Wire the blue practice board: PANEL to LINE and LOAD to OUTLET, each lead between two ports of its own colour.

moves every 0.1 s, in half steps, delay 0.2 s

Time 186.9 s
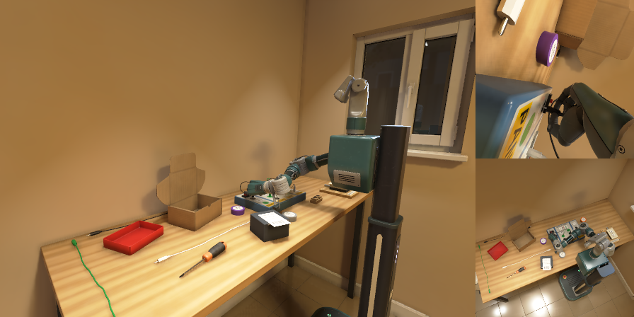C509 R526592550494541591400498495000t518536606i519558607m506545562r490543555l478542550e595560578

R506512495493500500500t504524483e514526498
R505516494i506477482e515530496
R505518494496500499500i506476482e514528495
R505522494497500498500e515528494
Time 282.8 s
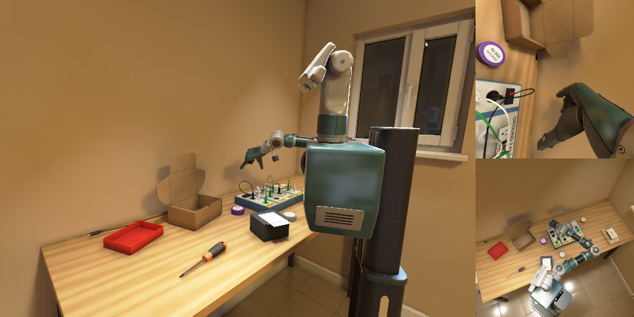C509 R522559558497579561400500496070t515489623i515604624m506544574r490540566l478539560e627526513

R501498498
hold
hold
B501506500
B504516500
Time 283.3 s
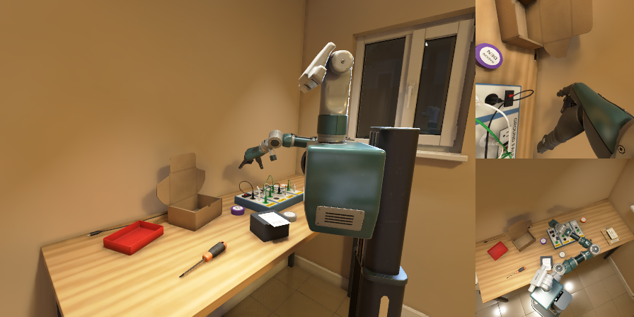C509 R522559558498580561400500497072t515487623i515606624m506544574r490540566l478539560e627526513

B507530501
B509542501
B511553501
B513560501
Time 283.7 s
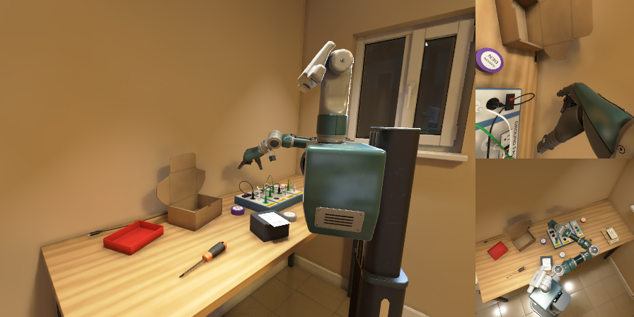C509 R520559554498580560400499497072t515487623i515606624m506544574r490540566l478539560e624526509

B515565501
B515567502
B515568501
B515566502
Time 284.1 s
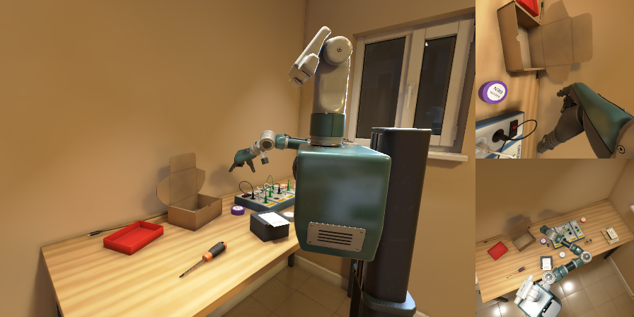C509 R507558532498579561400499497072t515487623i515606624m506544574r490540566l478539560e613526488

R501500498 B514562501
B512554501
B510545501
B507534501
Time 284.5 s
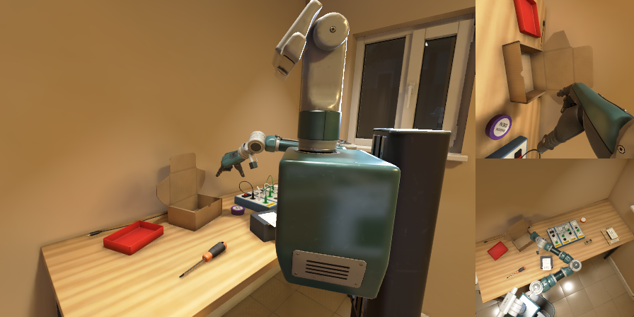C509 R493559508497579561400499496072t515487623i515606624m506544574r490540566l478539560e599526464

B505523500
hold
hold
hold
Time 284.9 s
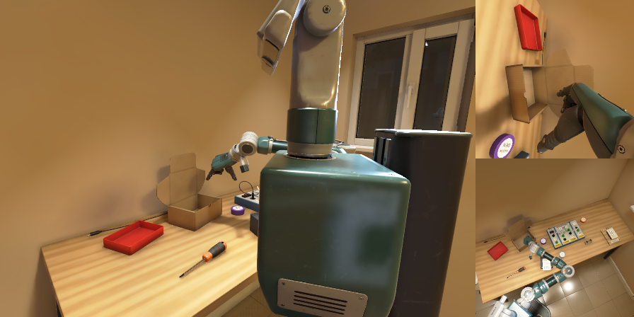C509 R485559494497579561400500496072t515487623i515606624m506544574r490540566l478539560e591526450

hold
hold
hold
hold
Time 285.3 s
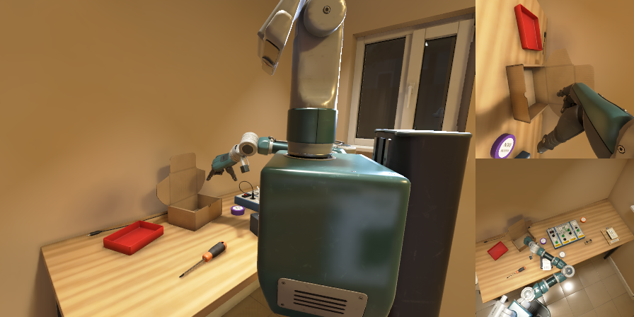C509 R486559495497580560400499496072t515487623i515606624m506544574r490540566l478539560e591526450

hold
hold
R489508482493506500500
R475518464487512500500
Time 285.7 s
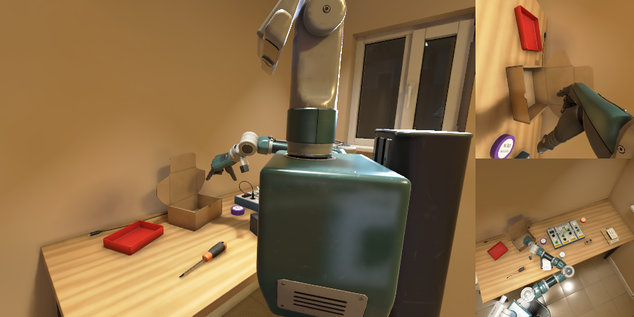C509 R485559494497579561400499496072t515487623i515606624m506544574r490540566l478539560e591526450

R458526449482520501500
R451530446479526502500
R443534442476530502500
R438534443476530505500
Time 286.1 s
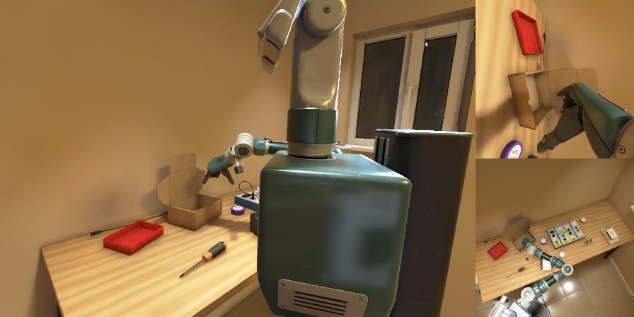C509 R482562488502584554400499504072t515487623i515606624m506544574r490540566l478539560e587526453

R429534441476530505500
R421532443478530506500
R412530447478532509500
R408526453478532509500
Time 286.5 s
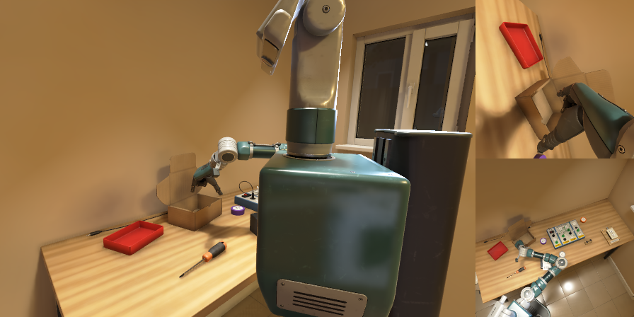C509 R470569476510592539403500524072t515487623i515606624m506544574r490540566l478539560e571526462

R403522459480532510500
R399518464479530512500
R397514470480530513500e394508505
R396512475482530514500e397502497
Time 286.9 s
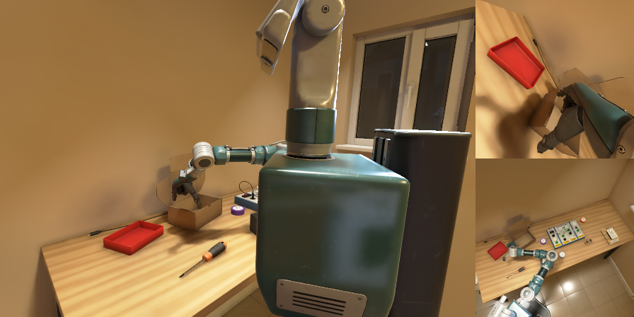C509 R451575466512597522411501545072t515487623i515606624m506544574r490540566l478539560e548529468

R394510478484530515500e397504490
R394510481484528515500e404510485
R396510482485528516500e406516479
R398510483485530516500
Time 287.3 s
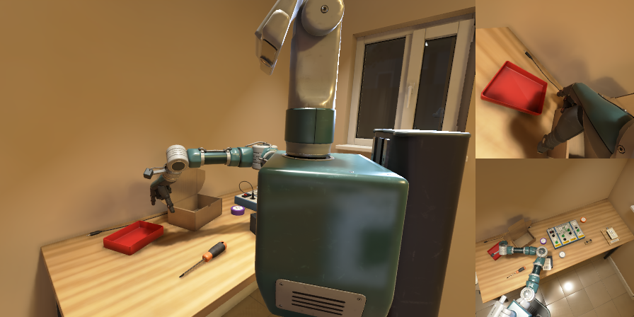C509 R430578461506600507422501563072t515487623i515606624m506544574r490540566l478539560e526530467

R399512481487530518500
R400514483486530519500
R406516482487532520500
R413518482490532520500
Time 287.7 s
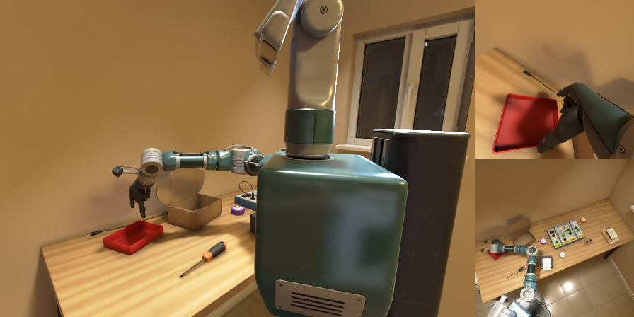C509 R408581457496600496437501578072t515487623i515606624m506544574r490540566l478539560e507533462

R413524479491532518500
R412530481492530517500e419520441
R416540485496522512500e423520437
R429542491500512507500e431518438
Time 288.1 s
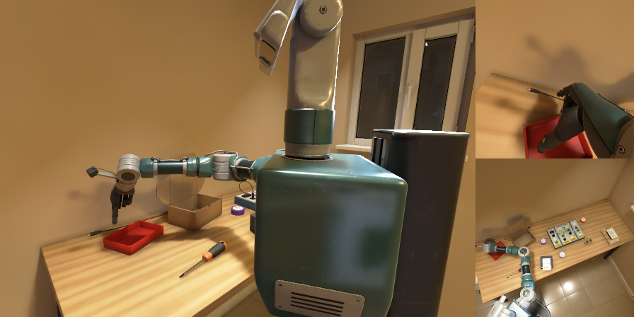C509 R388585454482598490455501589072t515487623i515606624m506544574r490540566l478539560e492538454

R448544499e447516448
R466538505e463516460
R485522506
hold
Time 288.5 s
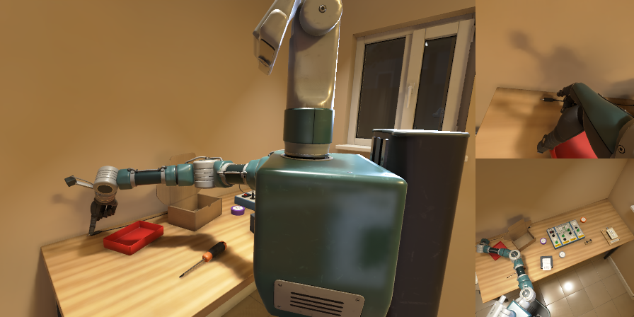C509 R373593452476596490465501594072t515487623i515606624m506544574r490540566l478539560e478541442

hold
hold
R502498497
hold
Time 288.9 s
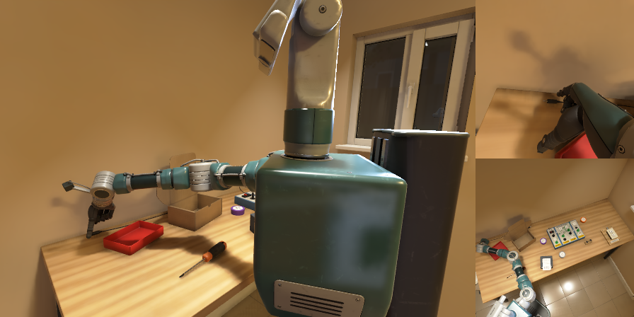C509 R371596453475596490465501594072t515487623i515606624m506544574r490540566l478539560e476542439

hold
R505498496
hold
hold
hold
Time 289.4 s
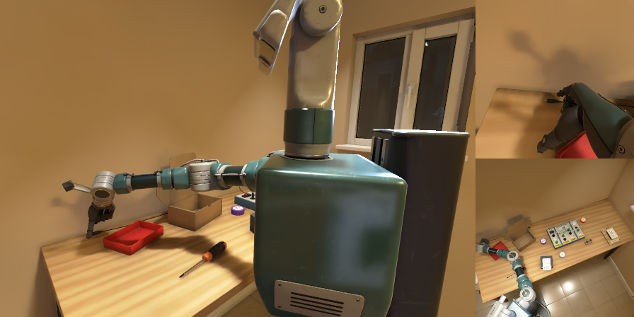C509 R371596453475596490465501594072t515487623i515606624m506544574r490540566l478539560e476542440

R495512506
R488526513
R486538515501500498500
R491538508
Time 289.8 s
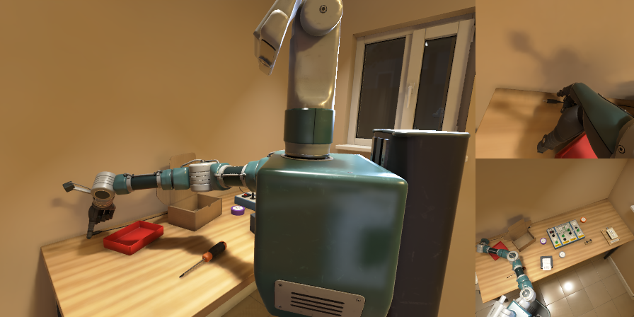C509 R370598454475596490465501594072t515487623i515606624m506544574r490540566l478539560e476543439

R498534503
R501526498
R510514490
R517504480
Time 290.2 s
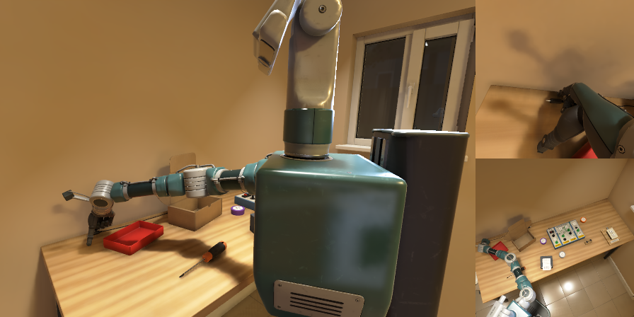C509 R368605456476597491465500594072t515487623i515606624m506544574r490540566l478539560e473546435

R525496476
R528496473
R528498473
R524498475
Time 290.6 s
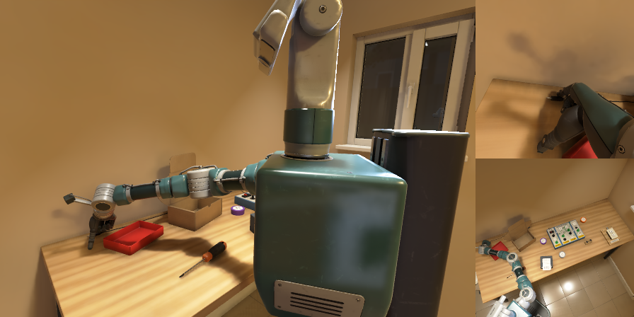C509 R372606452476597491465500594072t515487623i515606624m506544574r490540566l478539560e476547437

R514492485
R504488495
R498488499
hold
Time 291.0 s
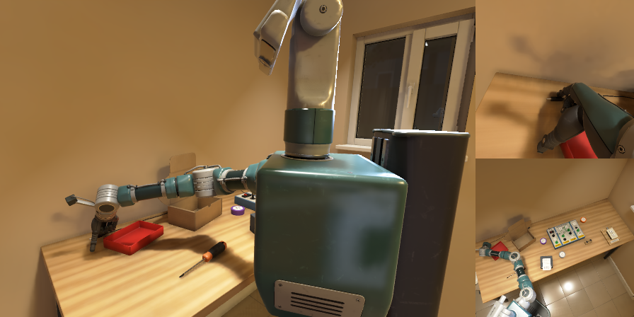C509 R375606449476597491465500594072t515487623i515606624m506544574r490540566l478539560e479548441

hold
hold
R501482506498496503500
R500470513498490506500t500503501i500497501e514484518
R502474524496480512500t500508502i500492502
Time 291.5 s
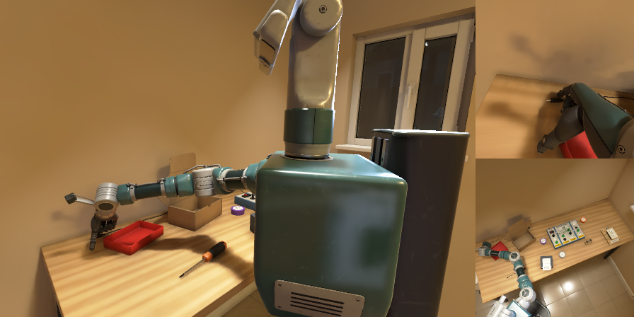C509 R375605449476597490465500594072t515487623i515606624m506544574r490540566l478539560e479547441

R503492530492472517500t500511501i500489501
R505506534488468519500t500511501i500487500
R503506532488468519500t500509498i500489494
R501504528490470517500t500509493i500488486
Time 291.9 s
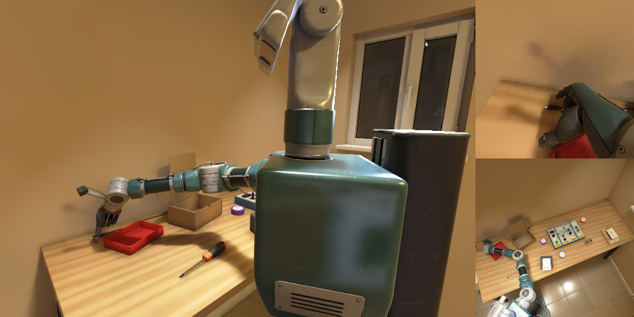C509 R374601454470594482451501587057t515497625i515595625m506544574r490540566l478539560e484546446

R502502521489474514500t500511486i501489484
R502502514492478511500t500511484i501490488
R503500510494484508500t501510488i502490495
R502498504496492505500t501512494i501490499
